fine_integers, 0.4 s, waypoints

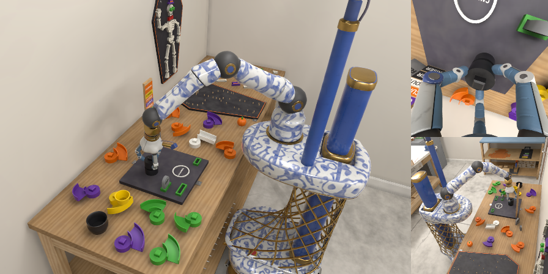R 545 312 84, 16 -15 -97, 26 96 -11, 49, tips 0 -31 146, 30 16 146, -28 17 146. Base. Camera -29 1229 999, 28 -75 -59, -93 -38 5
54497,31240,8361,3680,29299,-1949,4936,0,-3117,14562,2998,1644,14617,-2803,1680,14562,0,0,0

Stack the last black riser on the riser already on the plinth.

54507,31173,7489,3679,29292,-1958,3458,0,-483,13387,-402,-256,12817,197,-122,12862,15,11,4
